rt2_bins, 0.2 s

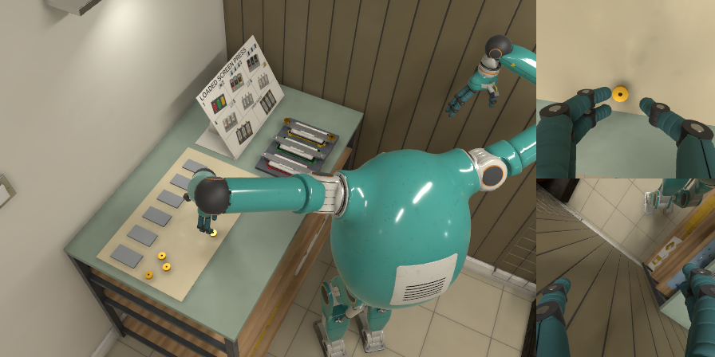R 267 -350 1153, 0 0 -100, 0 100 0, 126, tips 0 -75 146, 12 74 147, -12 74 147. L 211 542 867, -1 0 -100, 82 -57 -1, 33, tips 0 25 146, 12 -25 147, -12 -24 147. Base. Camera -711 571 2262, 60 -15 -79, -23 -97 0

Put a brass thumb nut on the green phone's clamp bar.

0 128 128 128 128 128 128 0 128 128 128 128 128 128 128 128 128 122 126 117 126 128 132 189 128 128 128 128 128 128 128 128 128 128 128 128
